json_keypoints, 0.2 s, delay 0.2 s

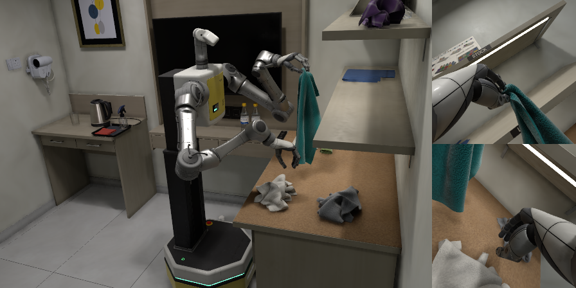R 551 -226 153, 16 6 -99, 93 33 17, 22, tips 15 32 134, 25 70 135, 7 70 136, -11 70 131. L 561 63 516, 74 -20 -64, -62 16 -77, 1, tips 19 -50 133, 25 -71 135, 5 -63 137, -11 -60 132. Base. Camera 884 -1787 887, -37 85 -36, 92 38 -7
{"right": {"points": [531.5, -233.6, 270.9, 531.2, -233.2, 149.1, 570.3, -219.2, 156.4], "thumb": [15.4, 31.5, 134.3], "index": [25.1, 70.0, 135.4], "middle": [6.7, 69.7, 135.6], "ring": [-11.2, 70.2, 131.4]}, "left": {"points": [471.5, 87.3, 592.0, 554.4, 64.9, 507.6, 567.2, 61.5, 523.7], "thumb": [18.5, -50.1, 133.3], "index": [24.6, -70.8, 135.1], "middle": [5.5, -63.5, 136.7], "ring": [-11.2, -60.4, 131.6]}, "base": [0.0, 0.0, 0.000]}

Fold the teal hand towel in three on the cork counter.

{"right": {"points": [531.6, -233.5, 270.9, 531.3, -233.2, 149.1, 570.3, -219.3, 156.3], "thumb": [15.4, 32.1, 134.1], "index": [24.9, 70.8, 135.5], "middle": [6.7, 70.4, 135.5]}, "left": {"points": [487.8, 121.6, 565.7, 554.5, 93.7, 469.3, 568.7, 87.9, 483.0], "thumb": [20.5, -66.8, 126.4], "index": [23.7, -60.1, 132.2], "middle": [5.7, -53.3, 132.6]}}
